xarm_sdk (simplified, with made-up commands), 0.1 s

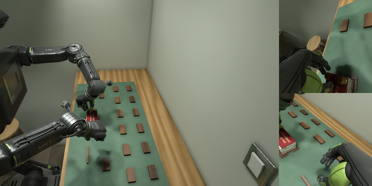R 440 -223 949, -15 31 -94, 90 43 0, 26, tips 15 26 124, 24 67 125, 6 68 125, -10 40 66, -21 39 59. L 410 42 897, 0 -1 -100, 65 -76 0, 24, tips 15 -28 124, 24 -67 125, 7 -65 125, -10 -40 61, -22 -40 55. Base. Camera 482 -881 1587, 19 82 -53, 98 -19 6
right.set_servo_cartesian([440.1, -223.1, 948.7, -179.8, -20.1, 115.3])
right.set_gripper_position(232)
right.move_thumb(14.9, 26.2, 124.1)
right.move_index(24.0, 67.2, 125.3)
right.move_middle(6.1, 67.7, 125.2)
right.move_ring(-9.8, 40.4, 66.0)
right.move_little(-21.4, 39.3, 59.3)
left.set_servo_cartesian([410.3, 41.9, 896.5, 179.7, 0.1, 40.7])
left.set_gripper_position(212)
left.move_thumb(14.6, -27.5, 124.3)
left.move_index(24.4, -67.4, 125.2)
left.move_middle(6.7, -65.5, 125.3)
left.move_ring(-10.2, -40.4, 60.9)
left.move_little(-21.7, -40.3, 54.5)
base.move(0.0, 0.0, 0.0)

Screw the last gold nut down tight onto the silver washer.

right.set_servo_cartesian([440.1, -222.8, 948.6, -179.8, -20.0, 115.3])
right.set_gripper_position(236)
right.move_thumb(15.0, 26.9, 124.8)
right.move_index(24.0, 67.1, 125.3)
right.move_middle(6.1, 68.2, 125.2)
right.move_ring(-9.8, 40.4, 66.1)
right.move_little(-21.4, 39.5, 59.3)
left.set_servo_cartesian([410.7, 43.3, 900.1, 179.8, 0.1, 46.2])
left.set_gripper_position(198)
left.move_thumb(14.7, -28.2, 124.3)
left.move_index(24.0, -65.9, 125.4)
left.move_middle(6.7, -65.7, 125.2)
left.move_ring(-10.2, -40.6, 62.2)
left.move_little(-20.8, -39.5, 58.8)
